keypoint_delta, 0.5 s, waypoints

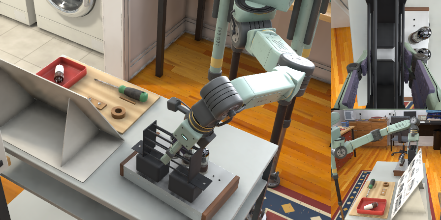R 61 878 871, -34 91 25, 60 0 80, 49. Base. Camera 1037, 3 65 76, 100 -4 0

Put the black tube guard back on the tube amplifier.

R526479535505501506495500492 B500500500
